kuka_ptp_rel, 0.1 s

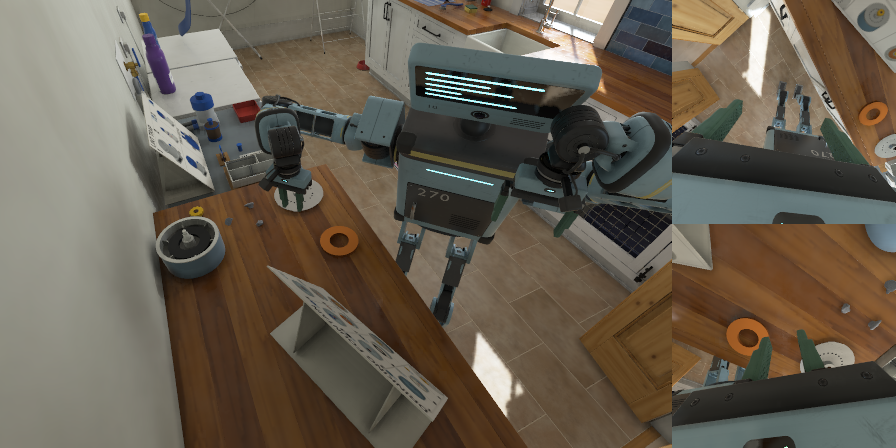R joints 78 93 -37 131 -75 104 -140, 301 -418 179, 1 0 -100, 1 -100 0, 36. L joints 148 38 -83 113 132 -104 83, 319 146 346, 0 0 -100, 0 -100 0, 110. Torso joints 461. Base. Camera 913 -32 868, -63 -26 -73, -37 93 -1

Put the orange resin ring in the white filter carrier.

R: PTP_REL {A1 0.00, A2 -0.34, A3 0.07, A4 -0.10, A5 -0.11, A6 0.24, A7 0.17}
L: PTP_REL {A1 -0.10, A2 0.06, A3 -0.05, A4 -0.09, A5 -0.11, A6 -0.04, A7 -0.17}
SET_base({forward -1.9, left -1.5, turn_left -1.72})
